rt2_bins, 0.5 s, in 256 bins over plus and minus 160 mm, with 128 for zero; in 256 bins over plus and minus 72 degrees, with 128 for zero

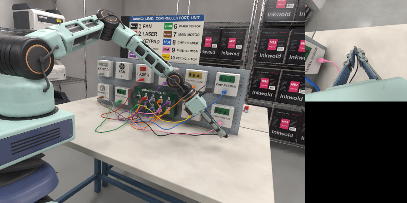R 536 -435 74, 21 -69 -70, -96 -29 0, 11. Base. Camera -257 -544 369, 85 46 -24, 49 -87 7

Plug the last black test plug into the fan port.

0 102 203 160 128 128 147 255 128 128 128
